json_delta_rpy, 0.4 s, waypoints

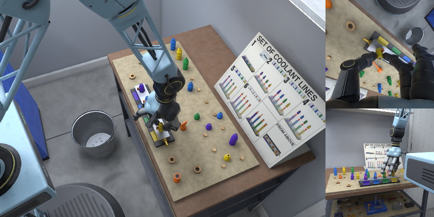R 569 -21 99, -3 6 -100, -41 91 7, 13, tips 0 -20 175, 30 95 177, 0 17 178, -30 99 175. Base. Camera 298 -450 957, 30 47 -83, 84 -54 0

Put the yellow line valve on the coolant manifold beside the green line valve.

{"arm": {"position": {"x": 0.2, "y": 0.2, "z": -9.6}, "grip": 0.00, "thumb": {"thumb_x": 0.0, "thumb_y": 25.3, "thumb_z": -12.6}, "index": {"index_x": 0.0, "index_y": -0.2, "index_z": 0.1}, "middle": {"middle_x": 0.0, "middle_y": -40.9, "middle_z": -24.0}, "ring": {"ring_x": 0.0, "ring_y": -0.4, "ring_z": 0.2}}}
